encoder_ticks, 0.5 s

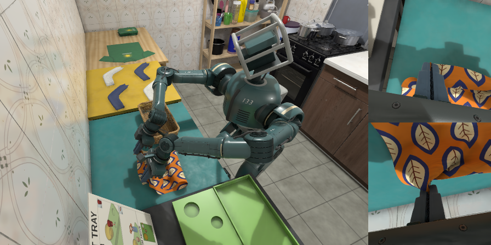R joints 100 20 -99 83 -112 77 -102, 613 -85 90, 52 -11 -84, 20 98 0, 3. L joints 112 18 -120 78 -90 50 -128, 638 68 90, 53 -11 -84, -21 -98 0, 2. Torso joints 245. Base. Camera 741 532 810, -39 -63 -67, -86 51 2
3181,2273,918,2987,773,2928,889,3,3323,2248,680,2940,1023,2616,590,2,245,0,0,2048

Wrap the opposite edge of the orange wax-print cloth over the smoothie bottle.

3240,2309,977,3203,892,3063,1024,4,3460,2366,683,3204,1093,2716,662,0,245,0,0,2048
